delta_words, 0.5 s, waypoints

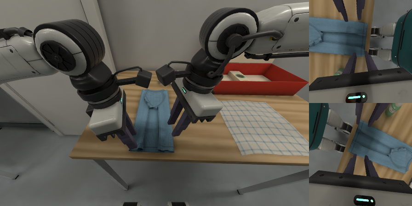R 64 286 193, -16 99 3, -22 -6 97, 32. L -69 298 158, 16 99 0, 20 -3 -98, 33. Base. Head 0 43. Camera 1168, 0 68 73, 100 0 0

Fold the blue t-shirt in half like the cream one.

R left 13 down 20 near 37 tipnear 4 cw 14 tipleft 1 L right 3 down 9 tipaway 2 cw 13
